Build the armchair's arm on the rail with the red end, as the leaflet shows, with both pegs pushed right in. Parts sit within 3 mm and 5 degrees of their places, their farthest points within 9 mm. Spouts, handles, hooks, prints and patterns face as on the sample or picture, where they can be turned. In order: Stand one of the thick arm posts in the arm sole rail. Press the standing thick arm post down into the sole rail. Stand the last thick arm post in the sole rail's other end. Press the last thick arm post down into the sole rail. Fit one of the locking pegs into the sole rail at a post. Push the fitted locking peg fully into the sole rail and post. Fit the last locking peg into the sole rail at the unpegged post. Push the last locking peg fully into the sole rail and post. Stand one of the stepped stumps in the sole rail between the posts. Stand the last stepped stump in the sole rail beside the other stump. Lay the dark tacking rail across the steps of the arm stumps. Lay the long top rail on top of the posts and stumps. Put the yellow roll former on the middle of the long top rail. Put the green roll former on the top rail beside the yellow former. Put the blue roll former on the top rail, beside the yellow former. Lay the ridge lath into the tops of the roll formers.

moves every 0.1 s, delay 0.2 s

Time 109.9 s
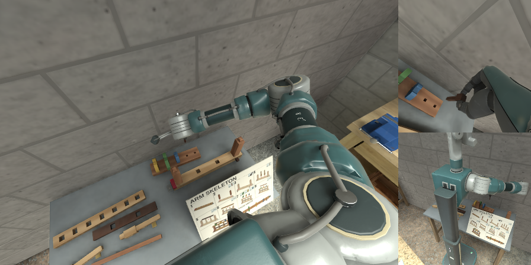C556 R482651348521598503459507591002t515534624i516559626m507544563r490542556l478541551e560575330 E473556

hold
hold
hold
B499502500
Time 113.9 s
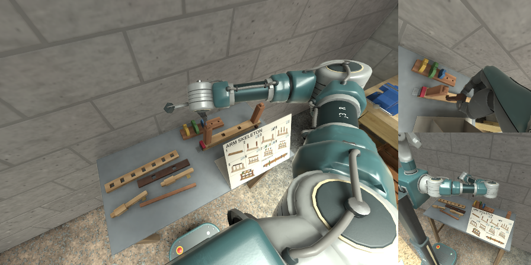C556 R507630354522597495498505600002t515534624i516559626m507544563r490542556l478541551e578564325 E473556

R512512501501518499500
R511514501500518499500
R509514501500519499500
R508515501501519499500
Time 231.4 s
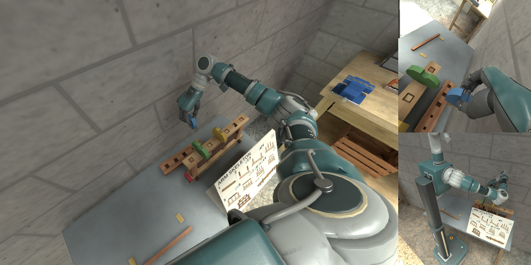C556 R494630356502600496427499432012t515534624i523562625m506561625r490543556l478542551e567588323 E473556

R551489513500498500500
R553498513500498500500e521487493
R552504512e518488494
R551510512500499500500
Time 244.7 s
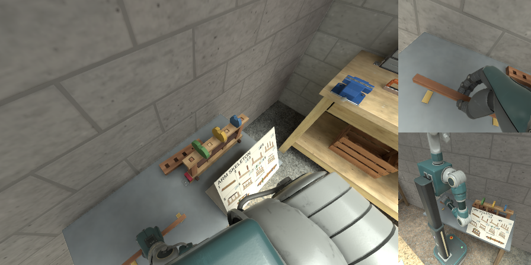C556 R449680244478595477438505578010t515536624i524560625m508560625r490542556l478542551e555635259 E473556

R480459532e477501521
R481461534500499500500e477499523
R483462535t503523491i498488496m498488495r500501500e477498525
R486463537t503521492i498489496m498489495
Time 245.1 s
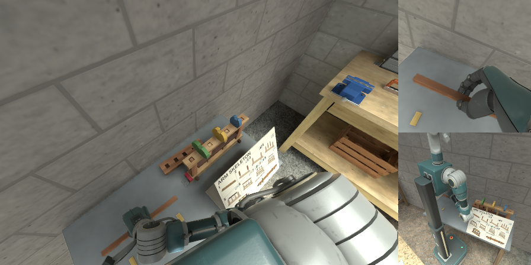C556 R441662258479595476437505577009t515536624i524560625m508560625r490542556l478542551e545636268 E473556

R488465539501499500500
R490467541
R493468543500499500500
R497471545500499500500e492487533
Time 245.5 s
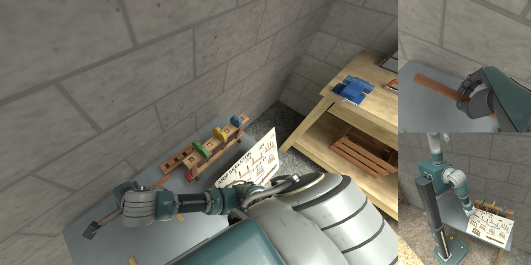C556 R435647276479595477436505577010t516535624i524560625m506560625r490543556l478542551e536634279 E473556

R503474547
R513478546501499500500
R522482544
R530486540
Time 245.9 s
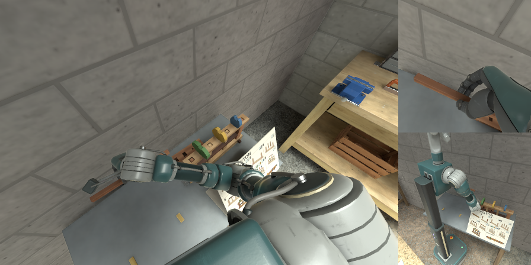C556 R436636296480595477435505576010t516535624i524560625m506560625r490543556l478542551e536628292 E473556

R537490536500499500500
R542493532
R545496529501499500500
R547498526501499500500e552481503
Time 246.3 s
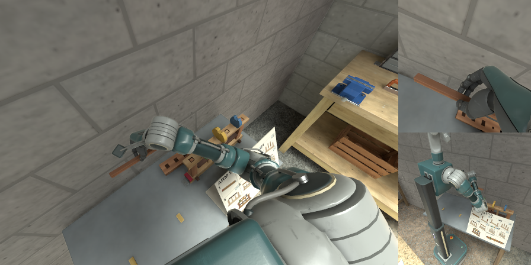C556 R451631313480595476434505575010t516535624i524560625m506560625r490543556l478542551e551622299 E473556

R548499524e553477500
R549501522500499500500
R549502520
R549503520501499499500
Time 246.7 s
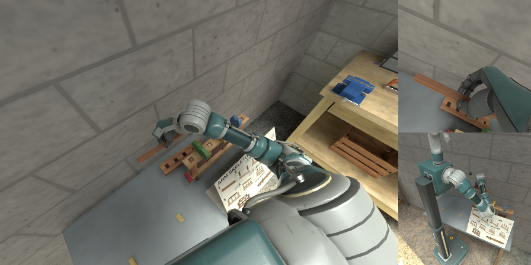C556 R472631325480595477433504574010t516535624i524560625m506560625r490543556l478542551e573613299 E473556

R550503520501499499500
R550505519500499500500
R549506519500499500500
R548509519t502523491i497487495m499488494
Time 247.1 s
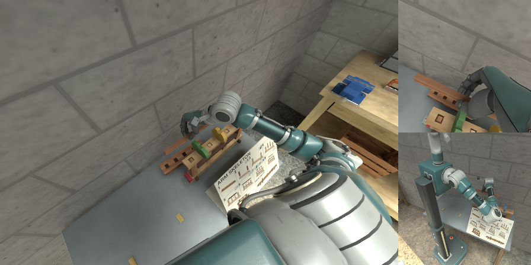C556 R494632335480595477432504573010t516535624i524560625m506560625r490543556l478542551e594599294 E473556

R545512518500499499500t503526489i497486494m499487493
R534516513t503529488i497484494m499485493
R521517508501499500500t503530486m499485492
R509511503t503527488i498485494m499487493
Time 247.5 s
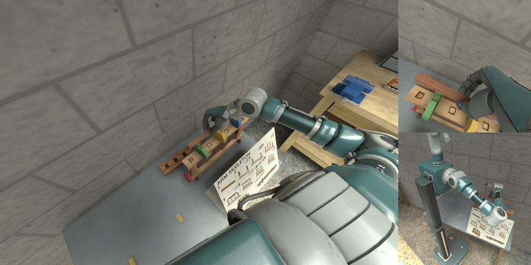C556 R512638343481595476431504572010t516535624i523560625m506560625r490543556l478542551e604585289 E473556

Rt502521492i498488496m499489495
hold
hold
hold
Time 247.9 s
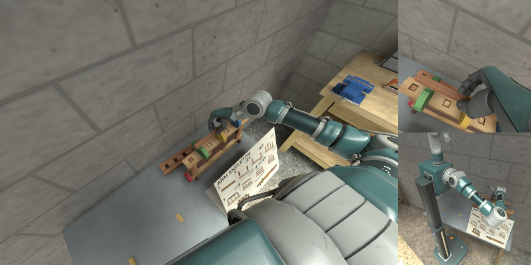C556 R515641345481595477430503572010t516535624i523560625m506560625r490543556l478542551e605585288 E473556

R500499498
R499499497
hold
hold
hold
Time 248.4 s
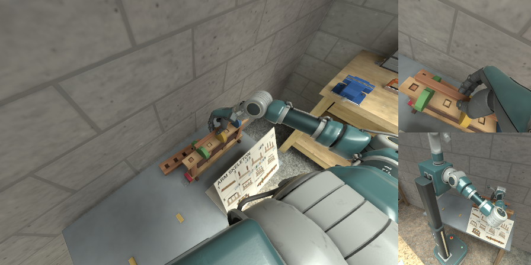C556 R515640344481595477430503572010t515535624i523560625m506560625r490543556l478542551e605585288 E473556

R499507500499499500500
R499515501499498501500
R499516500
R500512499
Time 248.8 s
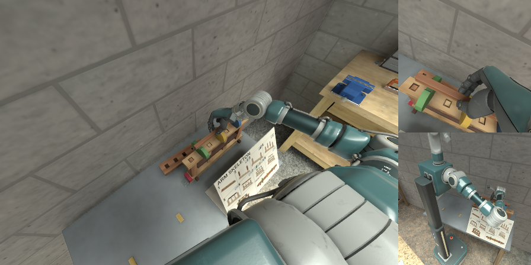C556 R515643345481595476430504571010t515535624i523560625m506560625r490543556l478542551e604587288 E473556

R500506499
hold
hold
hold
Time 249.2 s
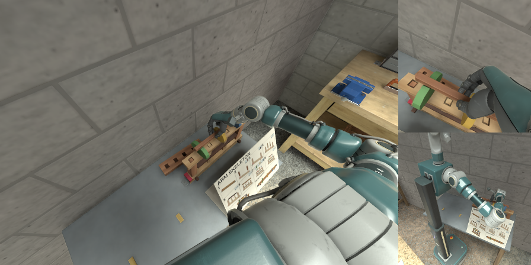C556 R515647345480595476429503571010t516535624i523560625m506560625r490543556l478542551e604589287 E473556

hold
R499502498
R499504498t501521492
R499503499
Rt501523491i498487495
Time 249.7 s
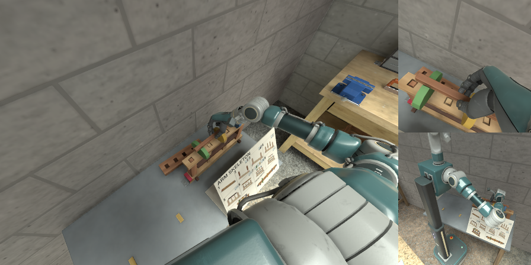C556 R515648345480595476429503571010t515535624i523560625m506560625r490543556l478542551e603590287 E473556

Rt501526489i498486494m500488494
Rt502529487i498484493m499486493
Rt501523491i499487495m499489495
R500501498t500508498i499496499m499496499
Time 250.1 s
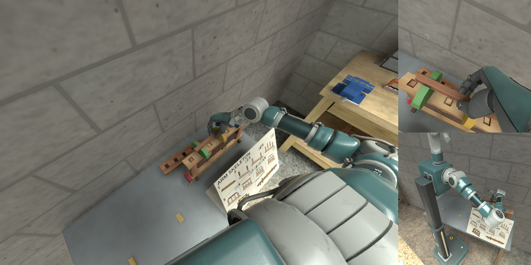C556 R515648345480595476429503571010t515535624i523560625m506560624r490543556l478542551e603590287 E473556

Rt500499500i499501500m500501500
Rt500499500i499502500m500502500
Rt500499500i500502500m500502500
Rt500498500i500502500m500502500
Rt500493499i500506500m500506500r500499501l500499501
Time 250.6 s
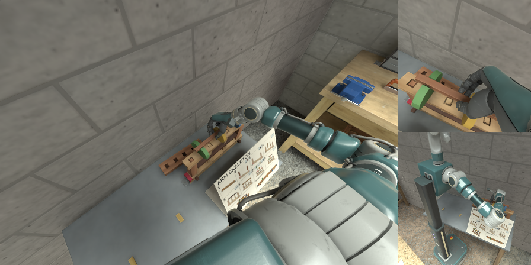C556 R515649345480595476429503571014t515533625i523562625m506562625r490543556l478542551e603590287 E473556

Rt500492499i500507500m501507500r500500503
Rt500494500i501505500r500498506l500499504
Rm501502500r500499504l501499504
R499498499i501500500r500498506l501499506
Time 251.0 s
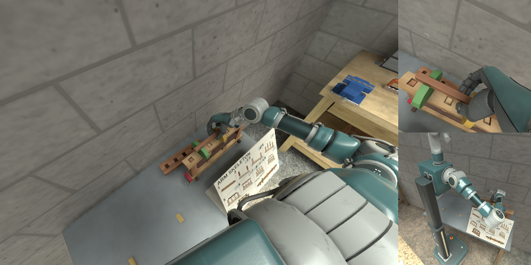C556 R515649345480595476429503571028t515526624i523569625m506569625r490542559l478541552e603590287 E473556

R499488499r500499505
R499476498r500498503l500499504e505489502
R499467498r500500502l500500502
R499461498r500500501
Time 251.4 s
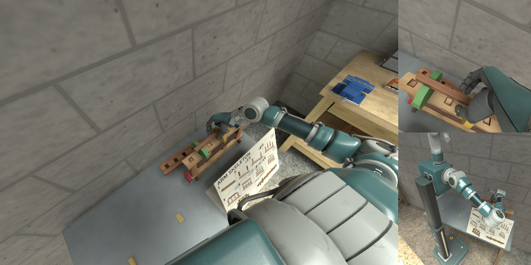C556 R515644345480595476429503571029t515525624i524569625m507569625r490540565l479539558e604587288 E473556

R499455499
R499452498
R499456498
R499465498
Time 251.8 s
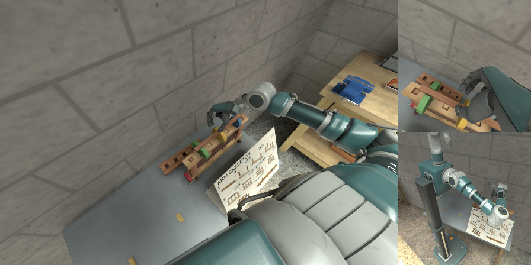C556 R515625345480595476429503571029t515525625i524569625m507569625r490540566l478539559e607577290 E473556

R499480499
hold
hold
hold
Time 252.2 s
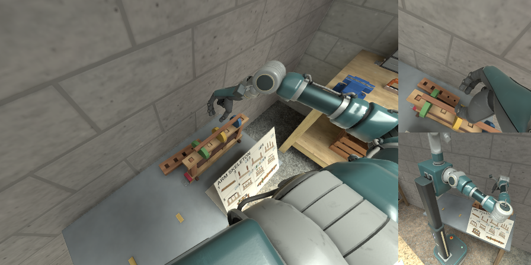C556 R515615345480595476429504571029t515525625i524569625m507569625r490540566l478539559e608572292 E473556

hold
hold
R502495495t500494500i500506500m500506501
R504491492t500489500i500511500m500511501
R506490491t500484500i500516500m500516500
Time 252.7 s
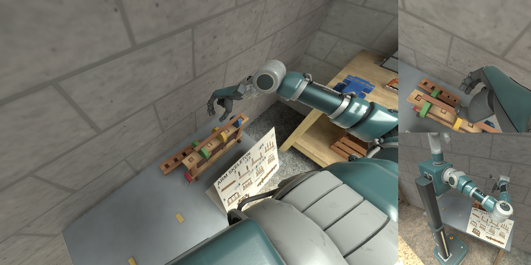C556 R515615344480595476429504571031t515524625i524570625m507570625r490540566l478539559e608573291 E473556

R506490491t500482500i500517500m500517500
R506491491i500513500m500513500
R505491492
R503494495
